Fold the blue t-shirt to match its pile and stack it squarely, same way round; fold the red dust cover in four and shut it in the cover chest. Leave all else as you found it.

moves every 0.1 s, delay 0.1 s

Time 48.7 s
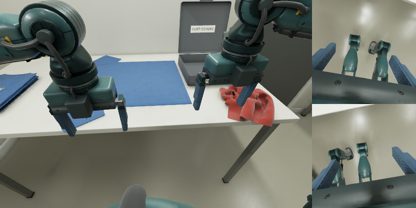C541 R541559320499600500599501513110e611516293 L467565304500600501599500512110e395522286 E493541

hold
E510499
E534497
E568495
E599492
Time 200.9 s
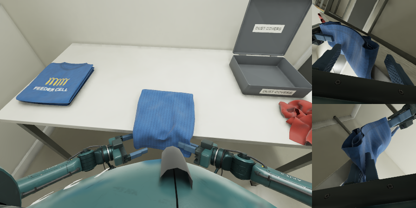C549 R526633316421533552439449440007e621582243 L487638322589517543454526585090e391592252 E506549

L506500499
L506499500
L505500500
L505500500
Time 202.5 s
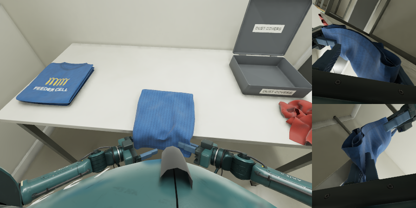C549 R526633316421533552439449440007e621582243 L497638321589517543454526585090e396597254 E506549

L505500499
L505500499
L506500499
L506500500
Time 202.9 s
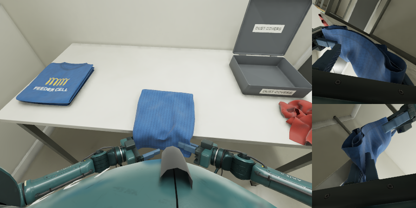C549 R526633316421533552439449440007e621582243 L499638320589517543454526585090e397598254 E506549

L505500500
L503500500
hold
hold
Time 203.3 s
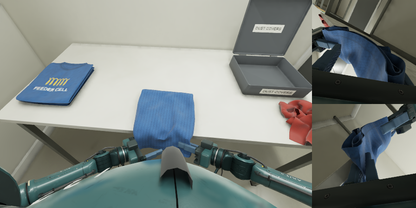C549 R526633316421533552439449440007e621582243 L501638320589517543454526585090e398599254 E506549

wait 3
L500500500500500500460
L500500500500500500460
L500500500500500500460
hold
hold
L500500500500500500460
L500500500500500500463
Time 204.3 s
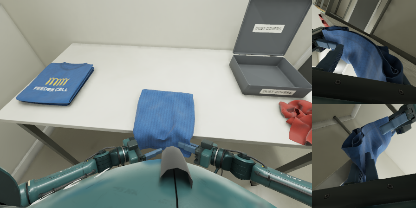C549 R526633316421533552439449440007e621582243 L501638320589517543454526585077e398599254 E506549

hold
hold
hold
hold
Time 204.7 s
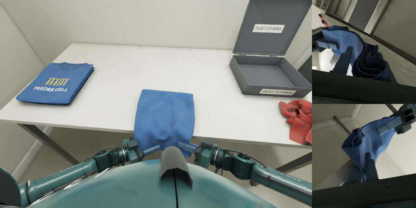C549 R526633316421533552439449440007e621582243 L501638320589517543454526585041e398599254 E506549

hold
hold
hold
L499499499
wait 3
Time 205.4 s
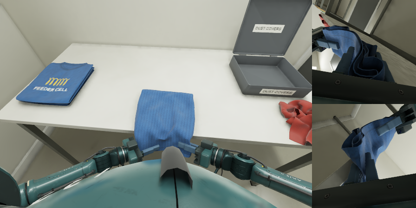C549 R526633316421533552439449440007e621582243 L501638320589517543454526585040e398598254 E506549

hold
L500498499497500500500
L499497499495500500500
L498496500493500501500
L499496499492500501500
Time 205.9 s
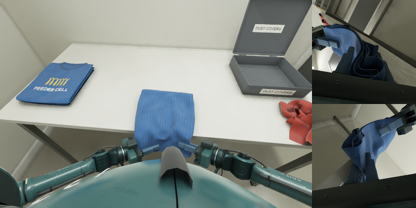C549 R526633316421533552439449440007e621582243 L501637320589519542454530583040e397597255 E506549

L499495500493500501500
L499496500493500501500
L499495500492500501500
L498495500492500501500
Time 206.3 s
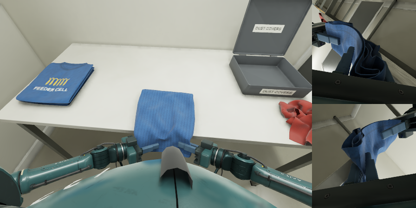C549 R526633316421533552439449440007e621582243 L500635320588525539453539579040e393593261 E506549

L499495499493500501500
L499496499493500501500
L499497500495500500500
L499499501498500500500
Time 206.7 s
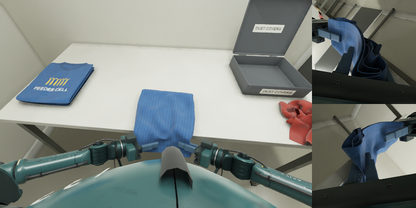C549 R526633316421533552439449440007e621582243 L500633319588530536453547575040e390587267 E506549

L500500500
hold
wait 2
L500500500500500500460
hold
